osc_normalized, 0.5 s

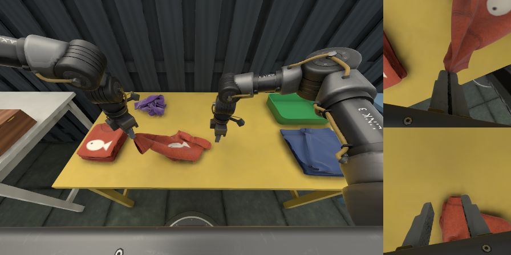R 519 -132 883, 0 0 -100, -100 7 0, 40. L 439 242 1002, 0 0 -100, -65 -76 0, 2. Base. Camera 127 0 1416, 65 0 -76, 0 -100 0

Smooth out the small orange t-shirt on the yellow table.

[-0.015, 0.051, -0.056, 0.000, 0.006, -0.080, 0.27, 0.000, 0.000, 0.000, 0.000, 0.000, 0.000, 1.00, 0.000, 0.000, 0.000]
